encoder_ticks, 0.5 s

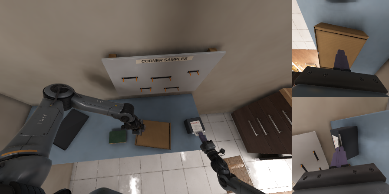R joints 35 59 -115 82 52 0 -18, 430 -353 88, 84 37 -41, -37 -17 -91, 0. L joints 69 34 -110 112 -50 -25 77, 337 76 143, 4 -24 -97, 99 15 0, 0. Torso joints 653. Base. Head 15 63. Camera 221 16 916, 44 12 -89, 26 -96 0
2449,2724,734,2977,2638,2043,1842,0,2835,2433,795,3317,1474,1763,2921,0,653,0,0,2048,2221,2766

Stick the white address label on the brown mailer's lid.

2463,2745,732,3007,2617,2037,1832,0,2835,2432,795,3319,1473,1762,2924,0,653,0,0,2048,2222,2766
